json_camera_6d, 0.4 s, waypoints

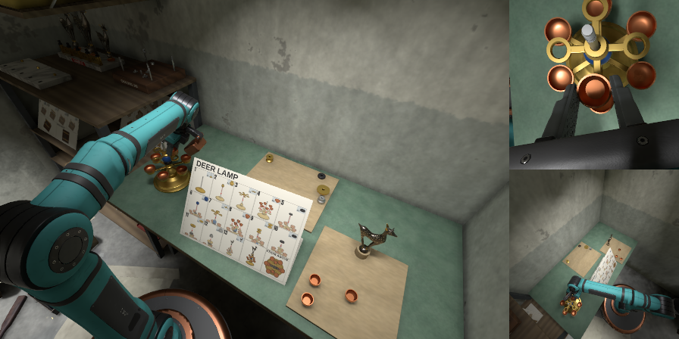R -327 -80 975, -40 57 71, 36 -62 70, 35. Camera 805, 2 -74 -67
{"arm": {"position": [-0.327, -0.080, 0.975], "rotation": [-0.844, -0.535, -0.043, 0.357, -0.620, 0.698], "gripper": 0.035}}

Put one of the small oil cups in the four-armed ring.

{"arm": {"position": [-0.327, -0.075, 0.980], "rotation": [-0.844, -0.534, -0.052, 0.354, -0.626, 0.695], "gripper": 0.023}}
